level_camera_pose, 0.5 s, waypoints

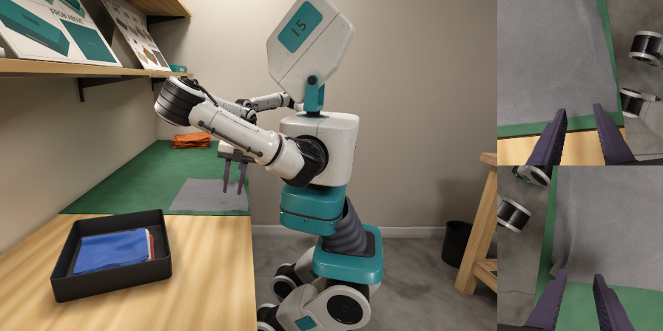R -54 369 1142, -14 98 -15, -99 -14 -2, 38. L -47 368 875, -14 99 10, 99 14 1, 38. Base. Camera 443, 1 31 95, 100 -2 0
R487592536486598485401486498038 L488592469486599510599514501038 B500500500

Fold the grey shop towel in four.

R469599535499598481400499500044 L469599466499598519600501500044
